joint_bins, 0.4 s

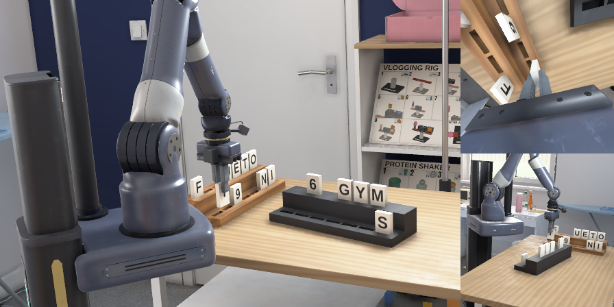R joints -48 36 107 -1 36 16, 305 273 899, 1 0 -100, 54 -84 1, 11. Torso joints 544. Base. Camera -296 -1511 1472, 32 91 -25, 93 -35 -7

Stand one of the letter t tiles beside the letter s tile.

181 129 124 130 131 156 0 128 128 128 128
